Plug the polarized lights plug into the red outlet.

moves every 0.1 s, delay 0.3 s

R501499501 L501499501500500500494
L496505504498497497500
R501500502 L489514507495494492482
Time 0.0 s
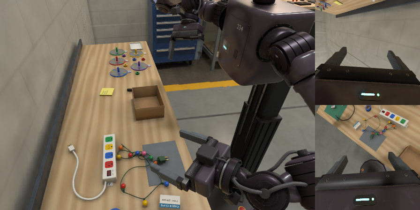C538 R525589436484582444423525559110e513557538 L506596331422519560439505421110e622601330

L482523510492489486500
L476532514489485481487
L476537517488483478500
L480539520489482477488
L487533519491485481500
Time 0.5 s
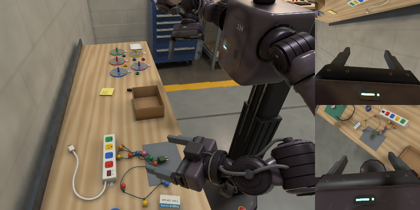C538 R525589436484582445423525559110e513557538 L499604334420536548451507413085e621601329

L495523515494489486500
L499517512497492489500
L500515512498493491500
L500515512497493491500e478480491
L501517512497493490491e474500497
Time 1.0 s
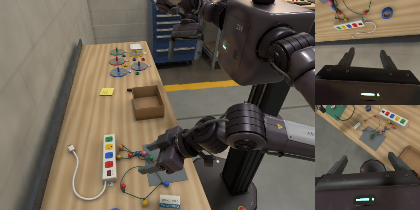C538 R525589436484582445423525559110e513557538 L491622343430568520477505403068e613589321

L503520514498492489500e469520504
L504523519499491487500
L504523521499491487500
L505522522499492487500e460520512
L507522523499492487491e462509509
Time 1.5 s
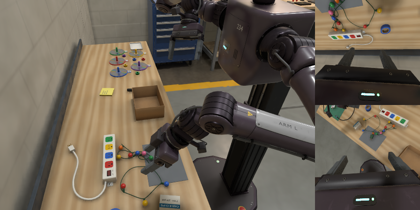C538 R525589436484582445423525559110e513557538 L491632350442581508492505400068e602585318

L508521523499492488500e464495505
L509522524500492487500e464483502
L512524526501491486500e462478503
L514526527501491486500e462479506
L516529531502490485500e461485512
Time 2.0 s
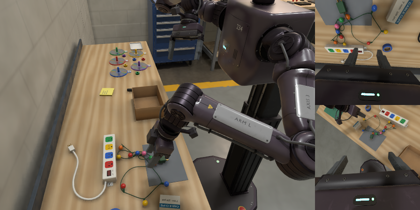C538 R525589436484582445423525559110e513557538 L494645362463593499509503400050e582592323

L519532535502488483500e459490518
L519529533502489485500e463493520
L515522526502492488500e473494516
L510513516502495493500e484498511
Le493499505
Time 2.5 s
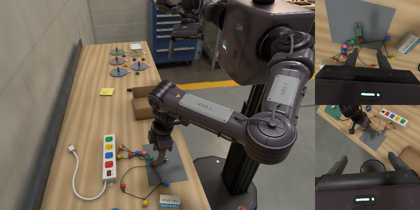C538 R525589436484582445423525559110e513557538 L501661378491600498529501404050e561583328

L503500501
hold
hold
hold
hold
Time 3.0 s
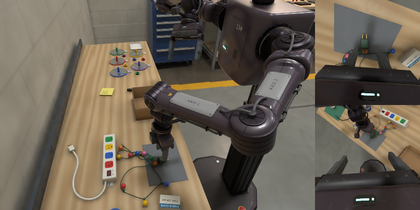C538 R525589436484582445423525559110e513557538 L505666384500600500535500406050e554581332

L501499501
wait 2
L501514507504498491494e486501512
L500527512508496484500e476501521
L498528509506496489500e480500518
L499522503e489499510
L502517500500500500500e494500506
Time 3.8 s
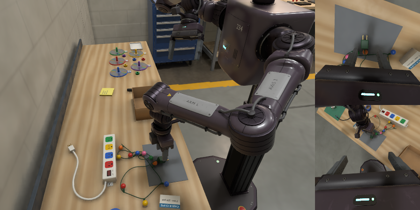C538 R525589436484582445423525559110e513557538 L505668385505600502536500407050e552581334

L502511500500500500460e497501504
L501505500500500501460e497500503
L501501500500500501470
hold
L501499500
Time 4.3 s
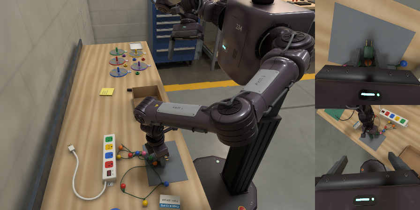C538 R525589436484582445423525559110e513557538 L504680387515599508539501408030e546581339

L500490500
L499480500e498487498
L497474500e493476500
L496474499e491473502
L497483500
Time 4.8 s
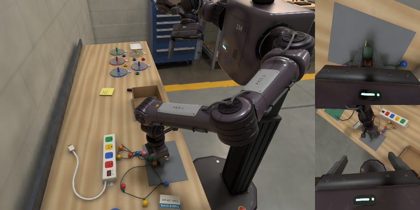C538 R525589436484582445423525559110e513557538 L504679387515599508539502408024e546580339

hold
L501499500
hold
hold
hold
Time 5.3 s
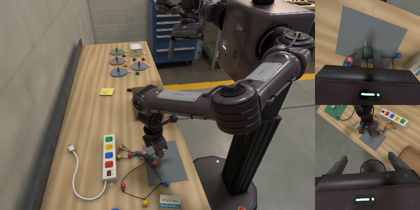C538 R525589436484582444423525559110e513557538 L502669387514599508539502408024e544571338

hold
L502499500
hold
hold
hold
L498499498500491500500e498495501
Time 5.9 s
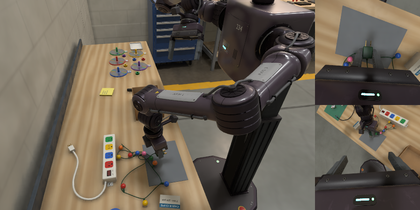C538 R525589436484582444423525559110e513557538 L502669386515599508539502408024e544571338

L494499495500481500500
L490498492500472500500
L488498490500466500500e505503495
L487497490499463500500
L487497491499463500500
L488498492500463501500
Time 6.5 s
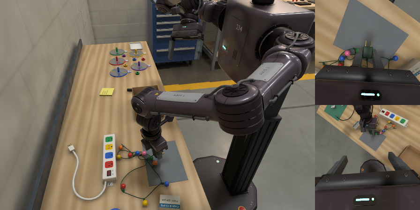C538 R525589436484582444423525559110e513557538 L500669385512599511562501421024e546571337

L488499493500462501500
L489500495499462500500
L489500496499462500500
L489501497500462500500
L488501498500463500500e498505503
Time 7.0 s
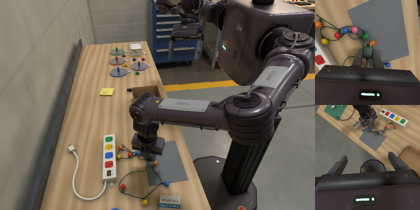C538 R525589436484582444423525559110e513557538 L492668379502599516598501481024e550573333

L488502500500463500500e495503505
L487502501500462500500e494507507
L487503502500462499500
L486503503500462499500
L485503503499462500500
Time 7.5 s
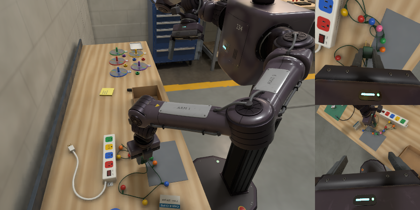C538 R525589436484582445423525559110e513557538 L485669378492599513587501550024e551576333

L484504503499462500500
L483505504500462500500
L483505505500464500500
L486503504500470500500e484505520
L490502503500477500500e488503516
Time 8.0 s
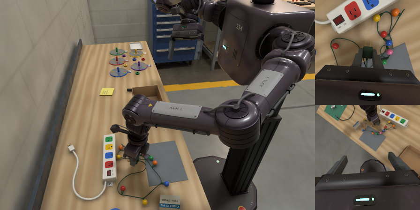C538 R525589436484582445423525559110e513557538 L477671379486599504531500595024e547582339

R502499500 L495500501500487500500e493501510
L500500501
hold
hold
L497505498500500500509
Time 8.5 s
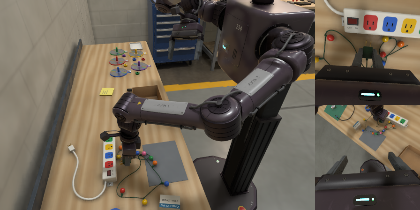C538 R525589436484582444423525559110e513557538 L469674381487599497482500598024e541585347

L492510496
L492508497
L493502499500501501500
L496496499499500504500
L496492499499500506500
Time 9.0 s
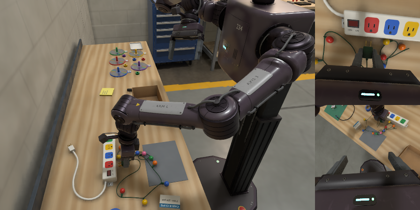C538 R525589436484582445423525559110e513557538 L468676380487599498482500598024e540586349

L495490499499500507500
L494490499499500507500
L494492499499500507500
L494493499499500507500
L494494499499500507500
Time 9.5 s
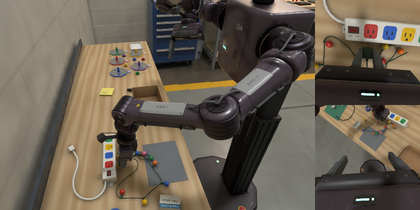C538 R525589436484582444423525559110e513557538 L465675379480598496482500598025e541585348

L492494498499500507500
L492495498499500507500
L492497498498500506500
L495498500499500504500
hold
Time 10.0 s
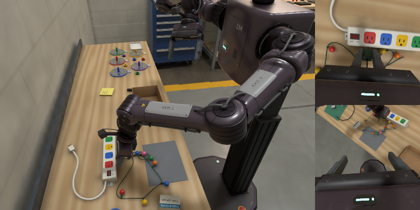C538 R525589436484582444423525559110e513557538 L461671379469595495482500598025e543585344

hold
L502494500500500501490
L502489500500500500500
L500487500500500497500
L496487501501500495500
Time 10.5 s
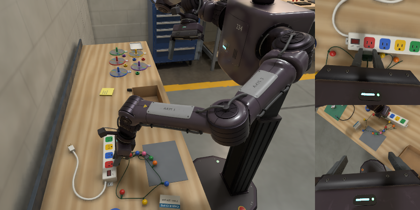C538 R525589436484582445423525559110e513557538 L458670378464593493482500598025e544585343

L489492500502500491500
L485498500502500488500
L485501500501500489500
L489502500501500491500
L494502500501500494500
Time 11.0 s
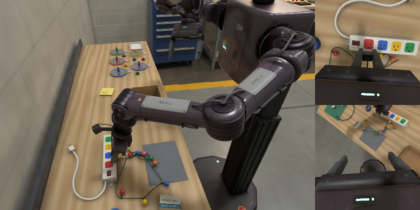C538 R525589436484582445423525559110e513557538 L456665378471595495482500598024e540582347

L498500499
L501499499500500499500
hold
hold
hold
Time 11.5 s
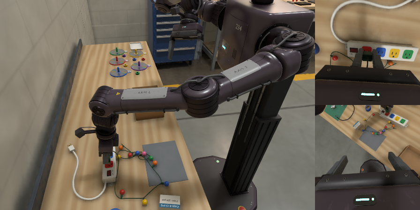C538 R525589436484582444423525559110e513557538 L450667378485599497482500598024e530580363

L502502500500500501500
L502503500500500502500
L502504499
L502503499
L502504500
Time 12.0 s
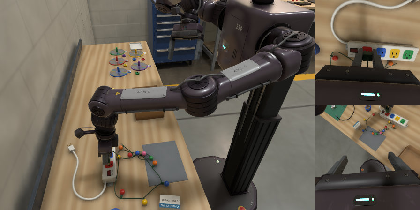C538 R525589436484582444423525559110e513557538 L449667378485599497482500598024e530580364

L502504500
L502503500
hold
hold
hold
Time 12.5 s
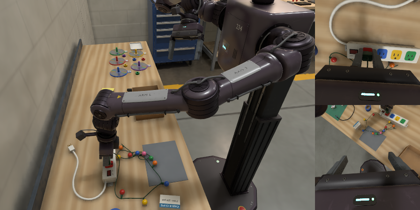C538 R525589436484582444423525559110e513557538 L449669377484599497482500598024e531581363

L502505500
L502509500
L502511500
L502511500
L502514500
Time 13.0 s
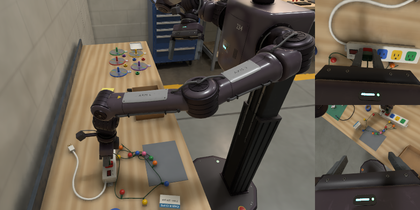C538 R525589436484582444423525559110e513557538 L449670377484599497482500598024e530582364

L502516500
L502515500
L502514500
hold
L502513500
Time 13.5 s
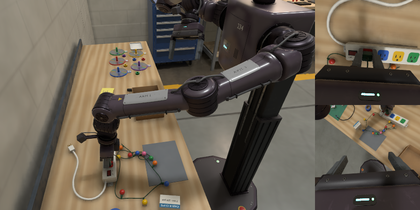C538 R526589436484582444423525559110e513557538 L449672377484599497482500598024e530583366

L502508500
L502503500
L502500500
L502498500
L502497500
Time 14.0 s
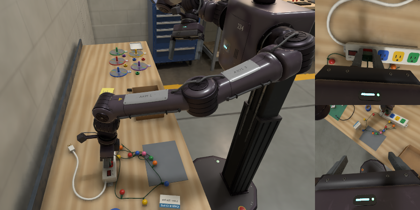C538 R525589436484582444423525559110e513557538 L449672377484599497482500598024e530583366

hold
hold
hold
L502498500
L502499500500500500514
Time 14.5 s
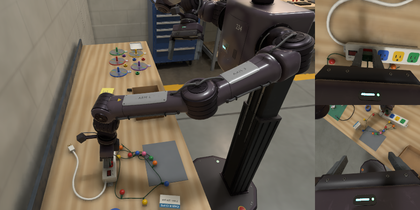C538 R525589436484582444423525559110e513557538 L449672377484599497482500598024e530583364

hold
hold
hold
hold
hold
L503498501
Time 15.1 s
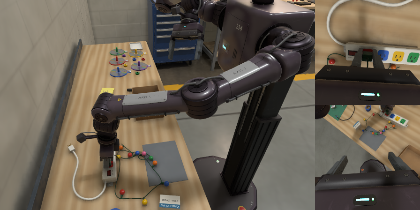C538 R525589436484582444423525559110e513557538 L449672377484599497482500598033e530583365

L504490501
L506480500500500501503
L509470500e505487482
L512462501500500502528e507483477
L515456502500500506500
L519455502500500508537
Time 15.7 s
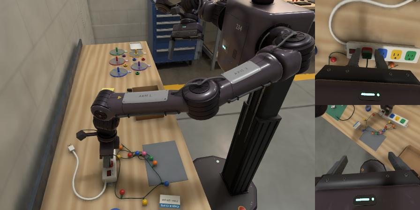C538 R525589436484582444423525559110e513557538 L450668378483599497482500598038e531581361

L518461502500500508500e517485472
L513471502500501506500e512483481
L508485502500501503500
L503495501
hold
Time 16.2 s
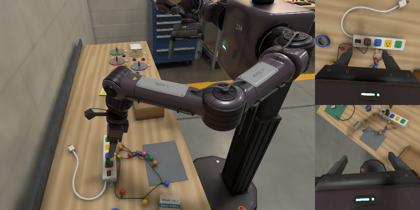C538 R525589436484582444423525559110e513557538 L458646378472596497482498598080e540573343

hold
hold
hold
hold
hold
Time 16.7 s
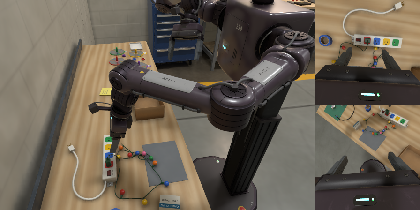C538 R525589436484582445423525559110e513557538 L459642379470595497483498599080e542571341

hold
hold
hold
hold
hold
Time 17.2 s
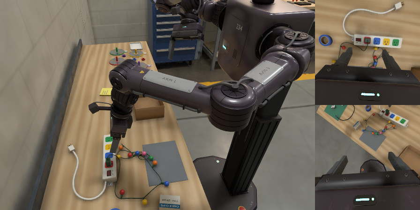C538 R525589436484582444423525559110e513557538 L459642379470595497483498599080e542571341

hold
hold
hold
hold
hold
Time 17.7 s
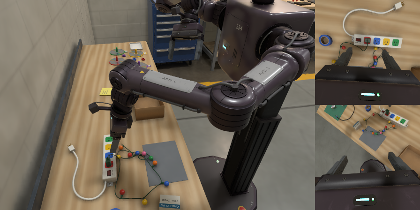C538 R525589436484582444423525559110e513557538 L459642379470595497483498599080e542571341

done
